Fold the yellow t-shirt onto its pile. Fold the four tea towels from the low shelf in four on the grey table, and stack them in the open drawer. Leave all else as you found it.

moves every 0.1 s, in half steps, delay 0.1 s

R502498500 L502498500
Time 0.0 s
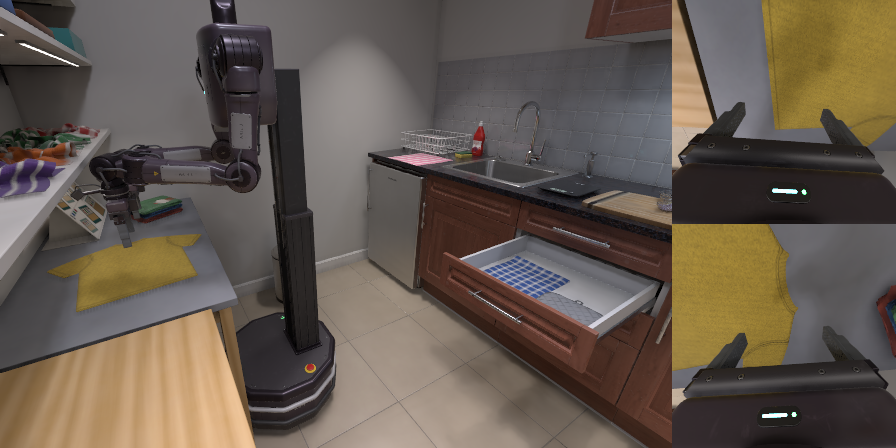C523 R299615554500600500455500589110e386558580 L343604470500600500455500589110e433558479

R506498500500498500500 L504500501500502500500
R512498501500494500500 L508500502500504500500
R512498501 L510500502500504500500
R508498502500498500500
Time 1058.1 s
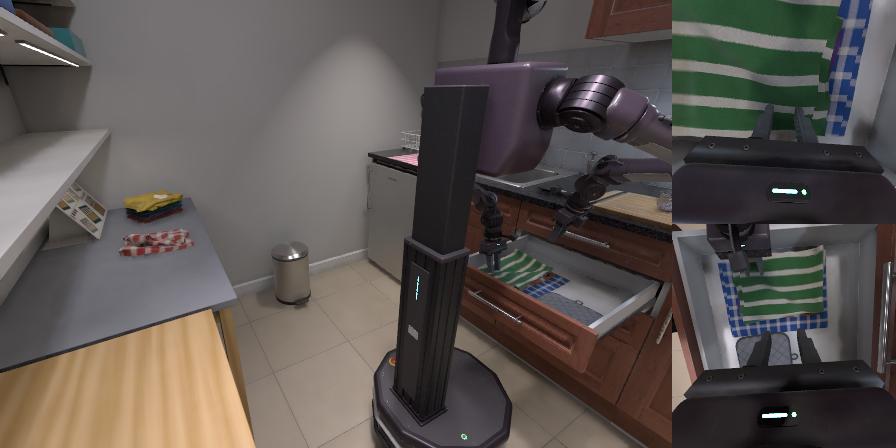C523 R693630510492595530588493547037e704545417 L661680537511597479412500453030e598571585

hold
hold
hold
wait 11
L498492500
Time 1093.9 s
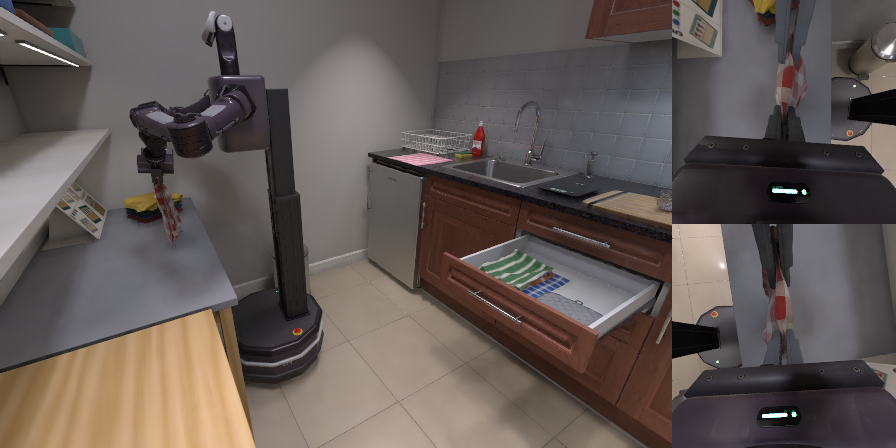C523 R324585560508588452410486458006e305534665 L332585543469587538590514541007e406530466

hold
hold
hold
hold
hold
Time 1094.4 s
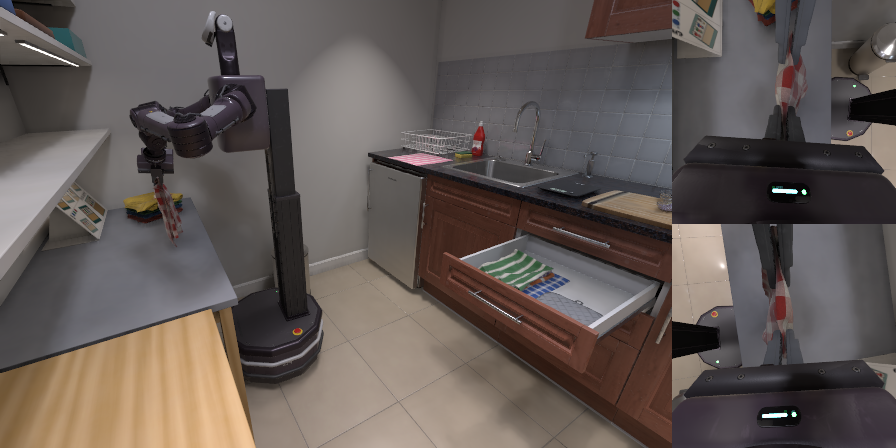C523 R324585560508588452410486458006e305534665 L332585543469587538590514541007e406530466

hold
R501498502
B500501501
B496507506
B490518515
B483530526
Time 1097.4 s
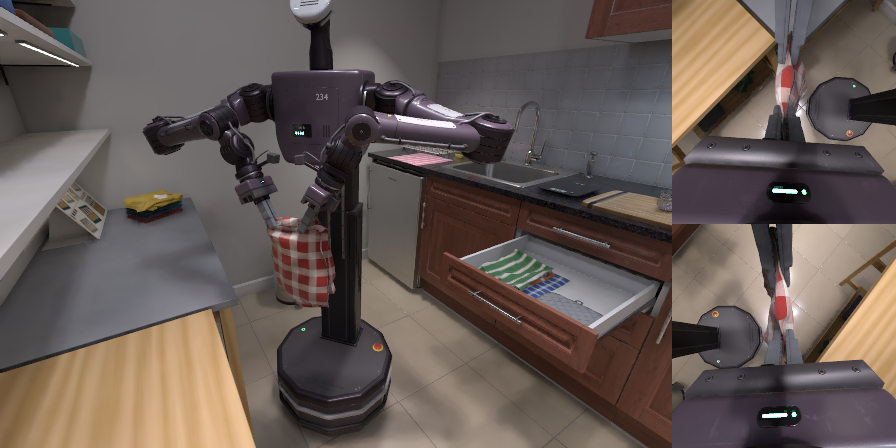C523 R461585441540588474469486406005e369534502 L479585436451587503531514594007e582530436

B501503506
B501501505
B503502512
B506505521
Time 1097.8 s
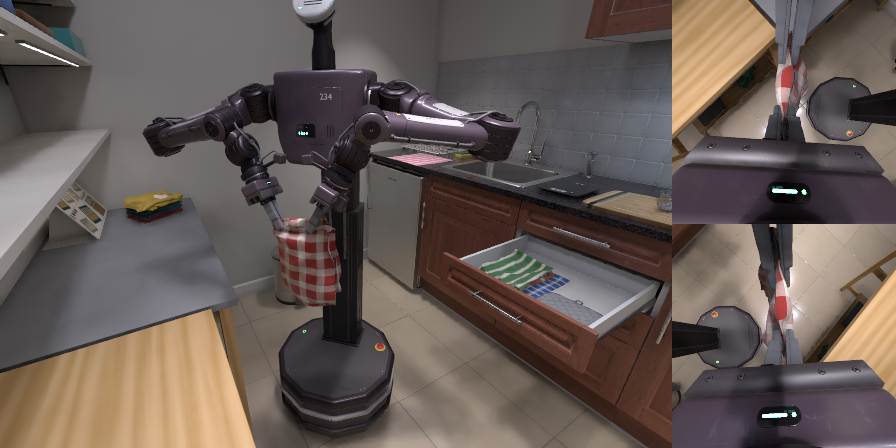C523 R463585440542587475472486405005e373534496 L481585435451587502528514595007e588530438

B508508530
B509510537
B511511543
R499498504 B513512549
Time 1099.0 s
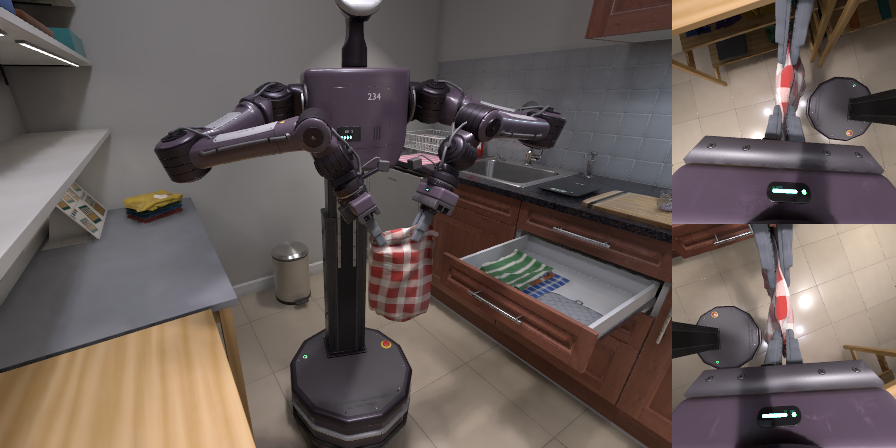C523 R528585416549587498522486403005e418534423 L547585420457587478478514597005e635530473

B519521581
B519521580
B520520580
B519520578
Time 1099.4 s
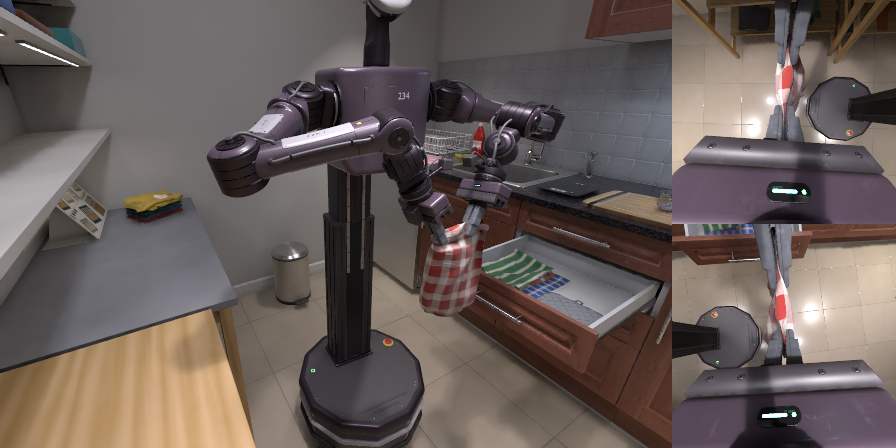C523 R563585417548587511545486412005e454534397 L579585426464587468455514588005e652530499

B518519576
B518519573
B517518569
B516516565
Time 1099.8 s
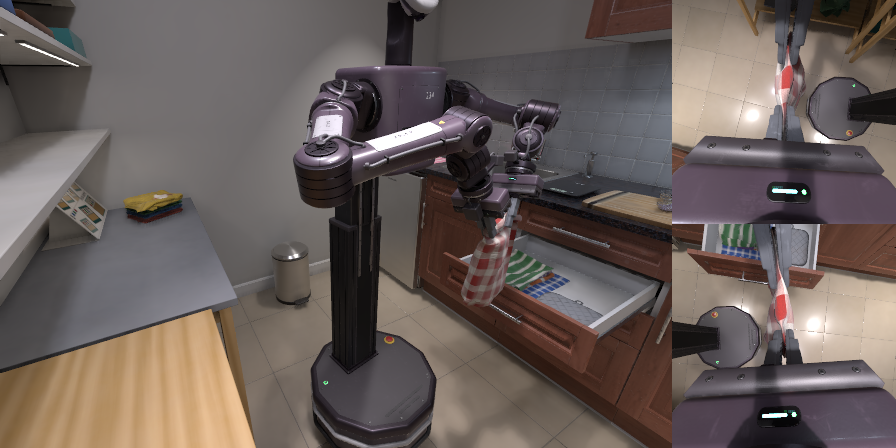C523 R593585426544587521565486425005e493534380 L607585438472587460436514575005e661530527

B515515560
B513513554
B512512548
B510510542
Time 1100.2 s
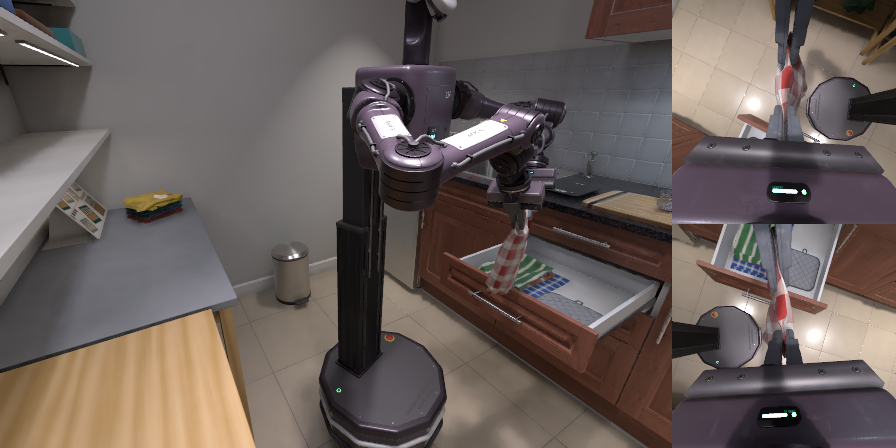C523 R615585437539587529577486438005e526534374 L627585452480587456423514562005e663530550

B509509535
B507507527
B505505520
B503503512
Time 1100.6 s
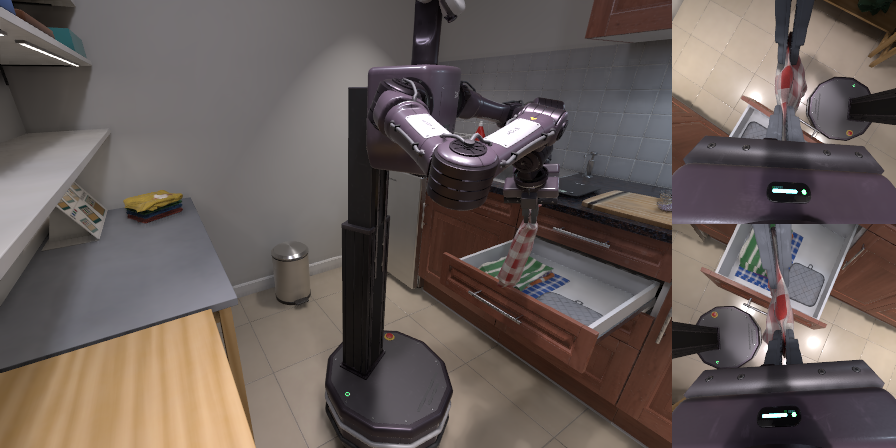C523 R626585446536587533583486446005e546534374 L636585461484587454417514554005e663530564

B502501505
B502499505
B503497512
B506496522
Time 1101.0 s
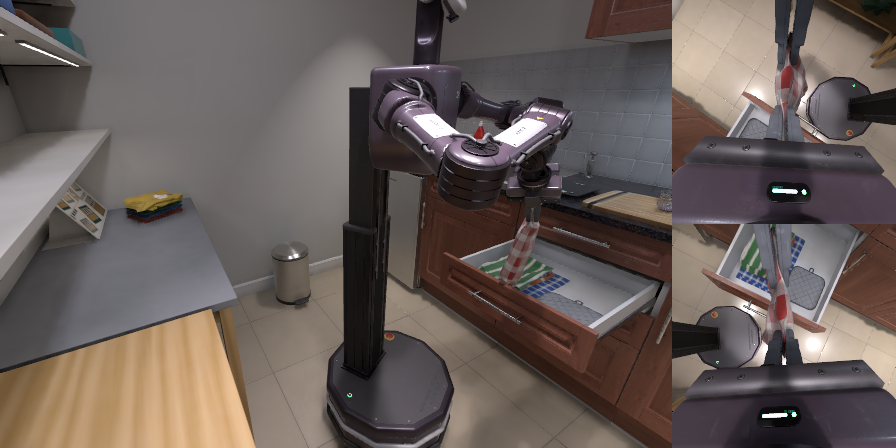C523 R628585447535587534584486448005e551534374 L638585463486587453416514552005e662530567

B510495531
L501500502 B513494539
B515493547
B517493554
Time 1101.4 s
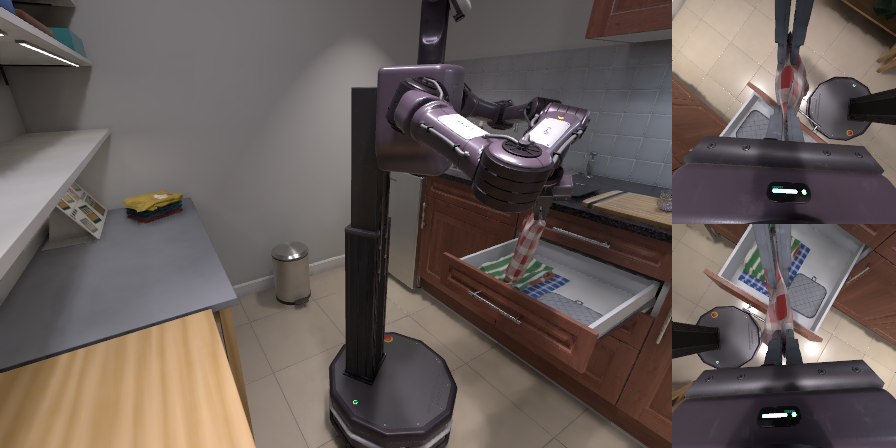C523 R636585451532587537589486457005e564534370 L644585468490587452411514543005e658530573

B519492560
B520491566
B522490571
B523489574
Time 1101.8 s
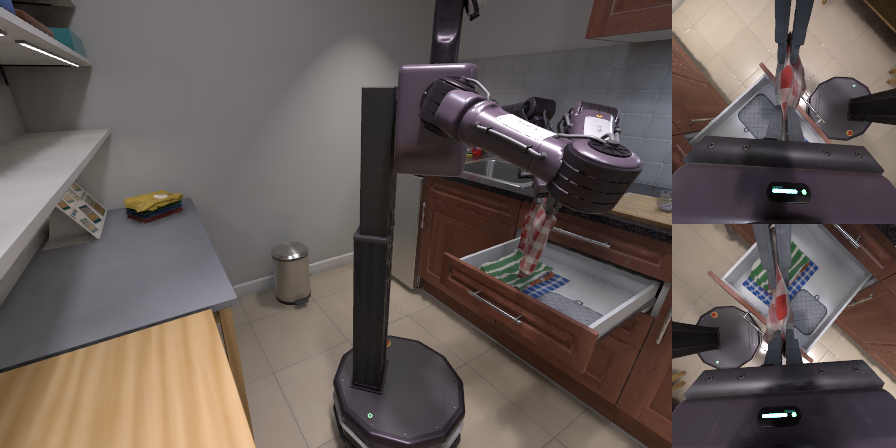C523 R650585461524587543596486475005e593534368 L654585479500587451404514525005e648530584

B524489577
B525489579
B525489579
B525489578
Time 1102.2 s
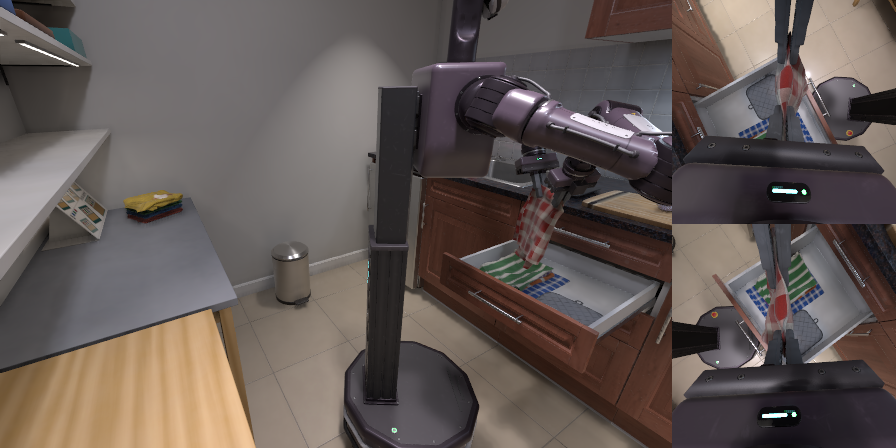C523 R663585476513587547599486499005e630534373 L663585495512587453401514501005e632530595

B525490577
B524490575
B522490571
B520491566
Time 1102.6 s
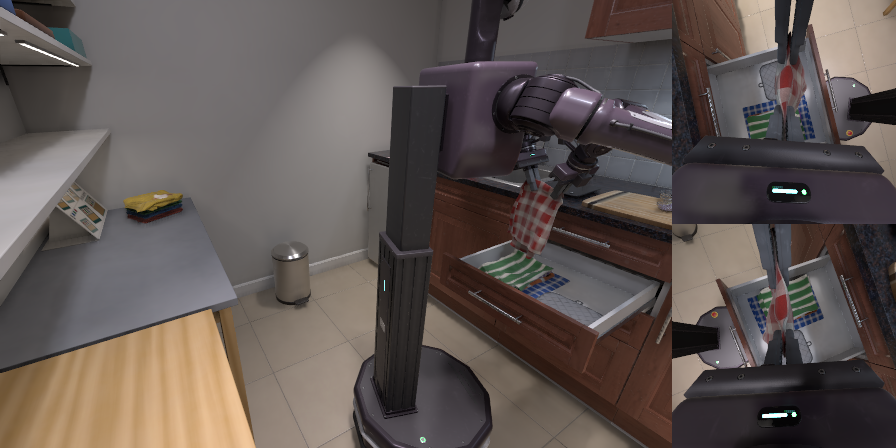C523 R673585495501587549596486523005e666534386 L668585513522587457403514478005e614530603

B519491561
B517492555
B515493548
B512494540
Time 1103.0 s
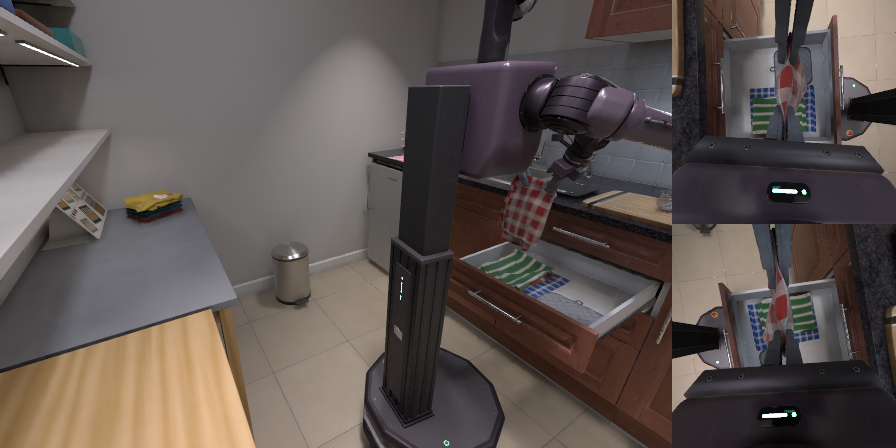C523 R677585510492587548591486540005e691534403 L669585527530587462409514460005e598530606

B510495531
B507497523
B504498514
B501499506
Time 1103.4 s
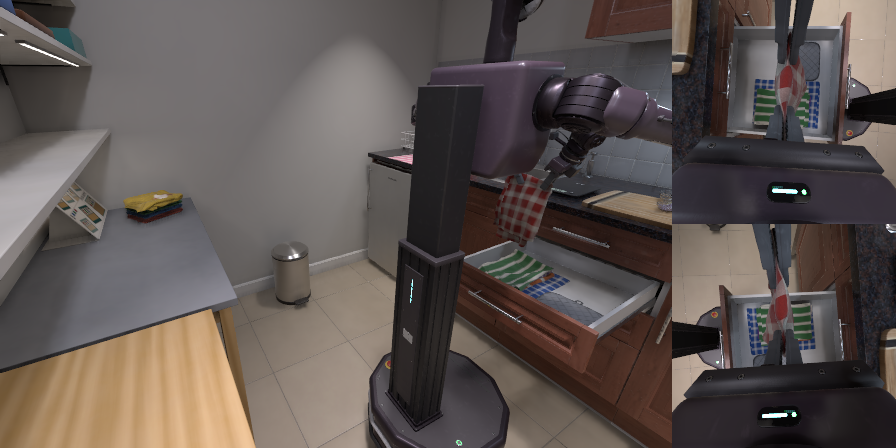C523 R678585518488587547587486548005e703534414 L669585534533587464413514452005e590530606

hold
hold
hold
hold
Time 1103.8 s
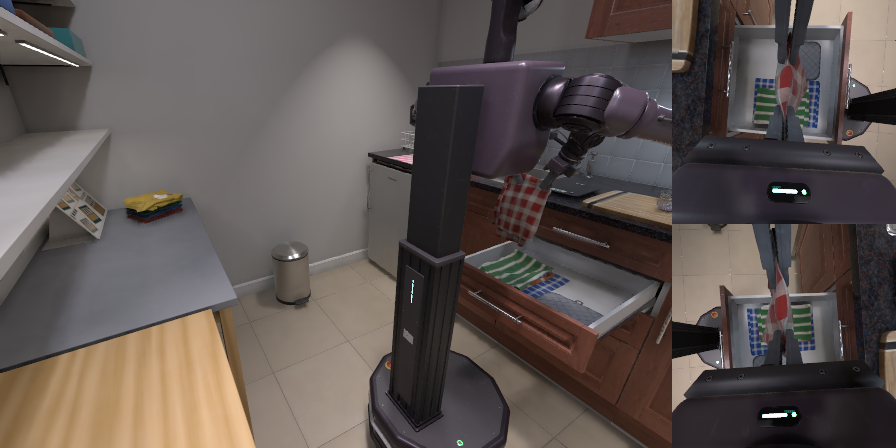C523 R677585518488587547586486548005e704534415 L668585534534587465413514452005e589530606

R500500500500500500500
hold
R497498497
hold
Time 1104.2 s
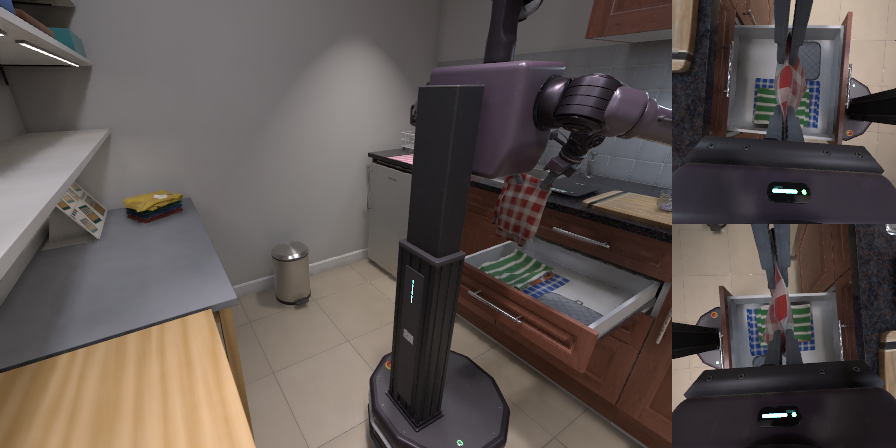C523 R678585518488587547587486548005e704534415 L668585534533587465413514452005e589530606

hold
hold
hold
hold
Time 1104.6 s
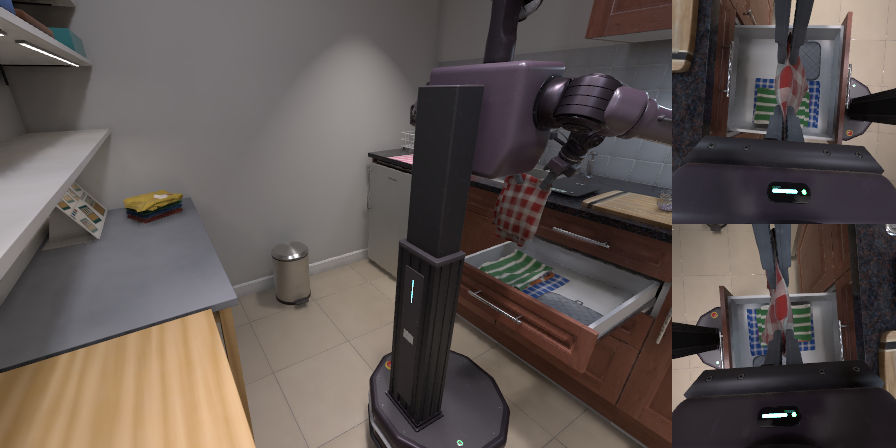C523 R678585518488587547587486548005e704534415 L668585534533587465413514452005e589530606

hold
hold
hold
hold
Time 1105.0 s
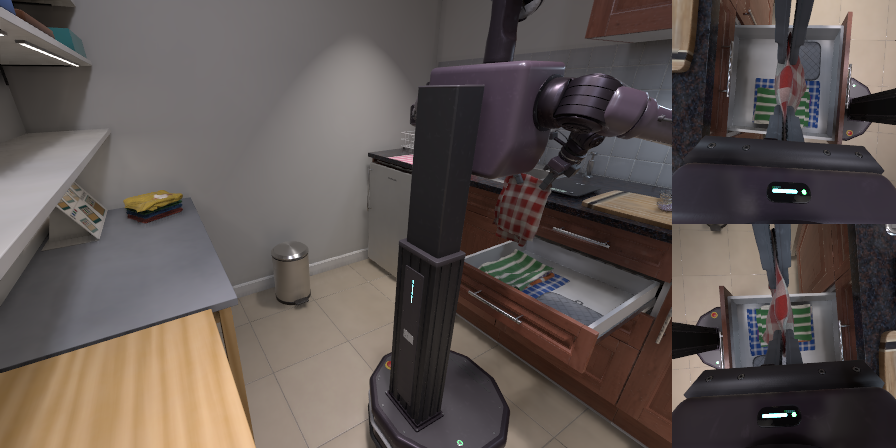C523 R678585518488587547587486548005e704534415 L668585534533587465413514452005e589530606

hold
hold
hold
hold
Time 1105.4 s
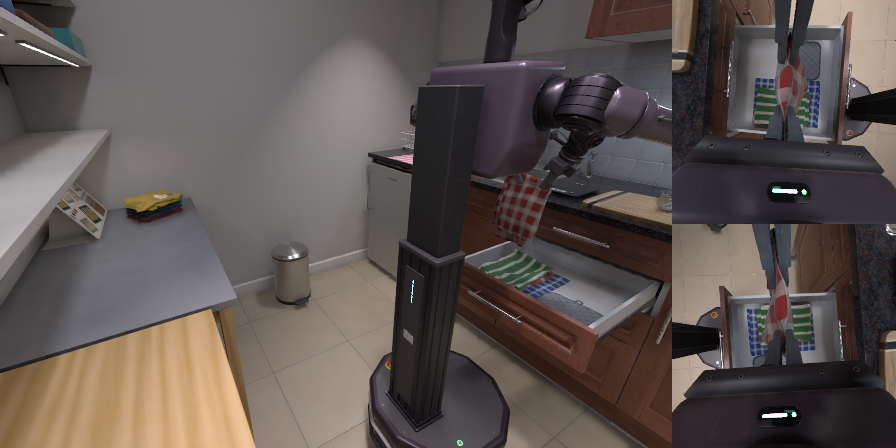C523 R678585518488587547587486548005e704534415 L668585534533587465413514452005e589530606

hold
hold
hold
hold
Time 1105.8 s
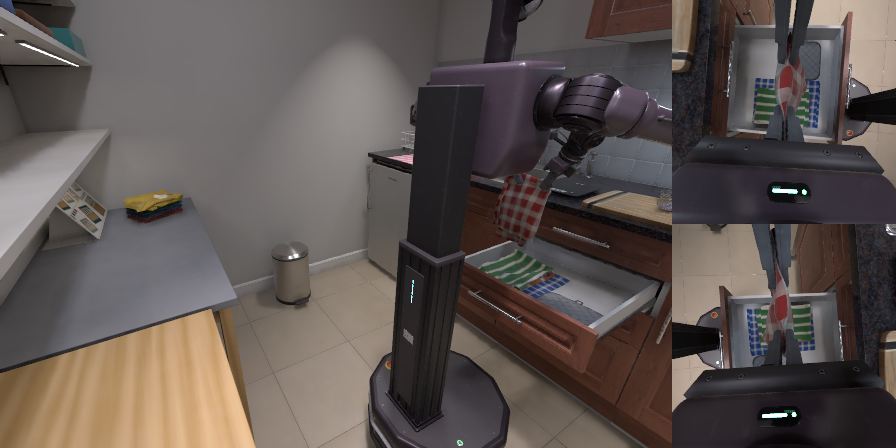C523 R678585518488587547587486548005e704534415 L668585534533587465413514452005e589530606

hold
hold
L499500498
R497502495 L495502495500500502500
R494506492498500501500 L493506494
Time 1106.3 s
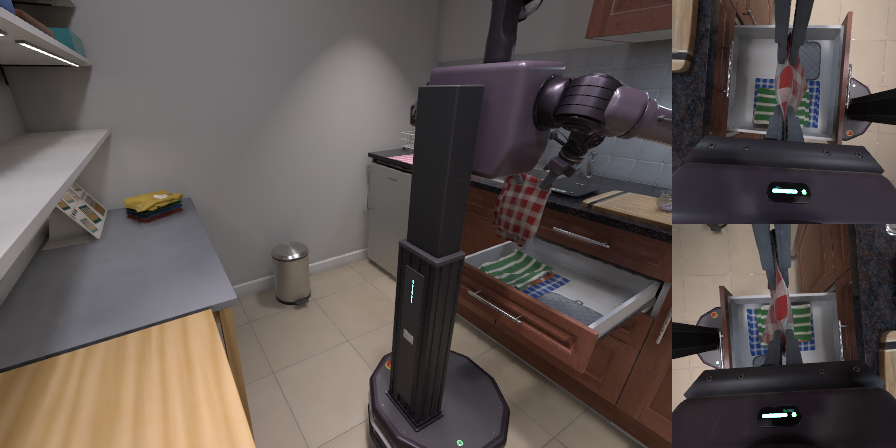C523 R678585518488587547587486548005e704534415 L668585534533587465413514452005e589530606

R490510491497500503500 L492510492499500504500
R488512489497500505500 L488512489499500506500
R487516486496500507500 L486514488499498506500
R484520483494498507500 L485518486496498507500
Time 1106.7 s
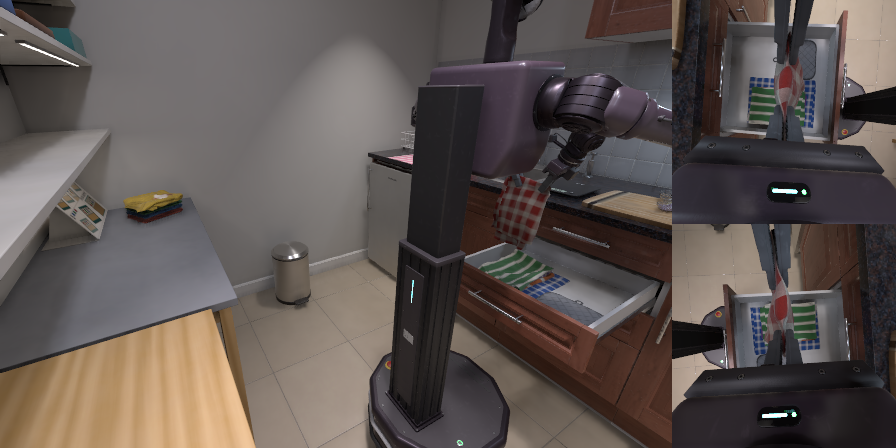C523 R676587516486588546587490548005e703535414 L666588532530588463413510452005e590531605

R482522483494498507500 L484522483496500509500
R482526483494500509500 L482526483498500510500
R480530482494500509500 L477528484498498510500
R478530482494498509500 L477530484496498509500
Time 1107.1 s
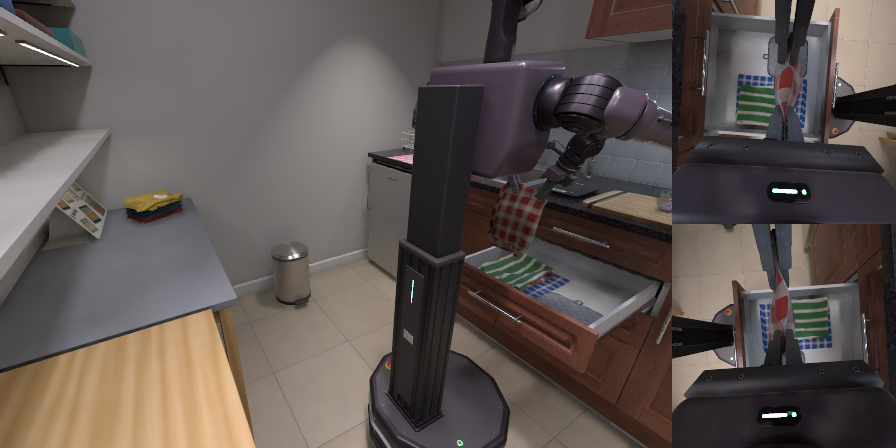C523 R672593513480589541587497548005e702537413 L663593529524589461413502452005e592533605

R476530481494498507500 L475530483496498507500
R473532483497498505500 L473530483497498505500
R473532483497498505500 L471530482497498503500
R473532483497498505500 L473530485499498504500
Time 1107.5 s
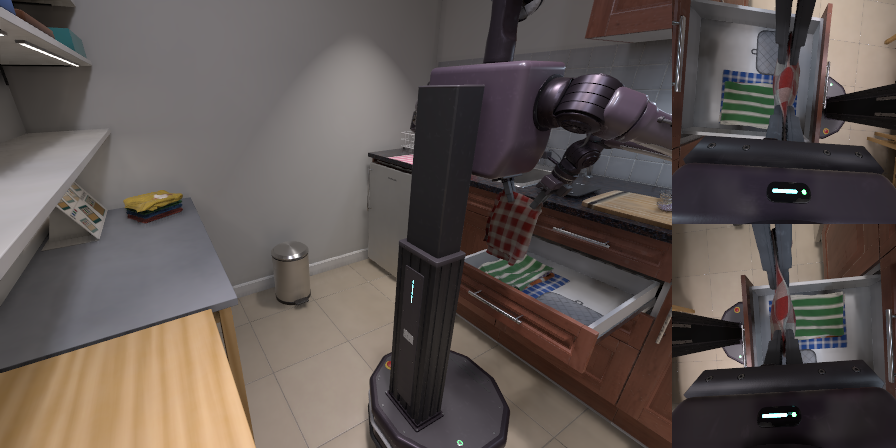C523 R667601509475589538587503549005e701540411 L658601525520589459413496450005e590537604

R477532486497496505500 L477532486499498504500
R482534489 L480534489497498505500
R487536493497498503500 L487532493497496503500
R493536494497498503500 L491534496499496504500
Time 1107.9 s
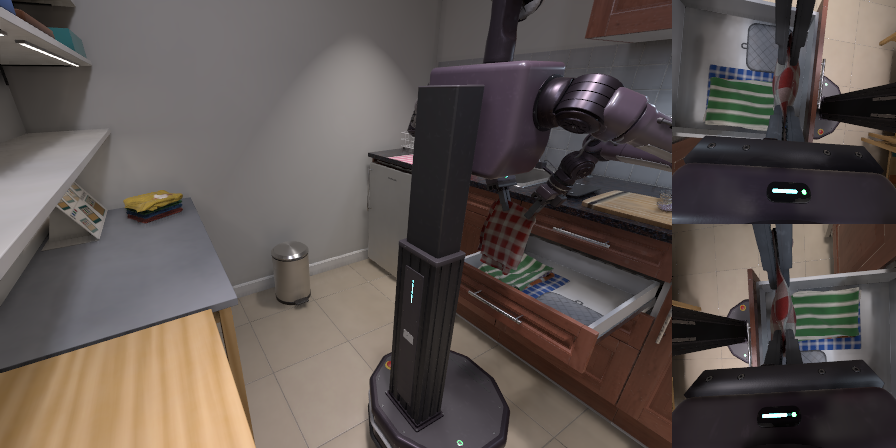C523 R663608506472589536586507551005e699544410 L653608522517589457414492449005e588540603

R495538497 L495538497
R499540498498500500500 L498540500
R500540498 L498540500502500500500
R500536498 L498536500
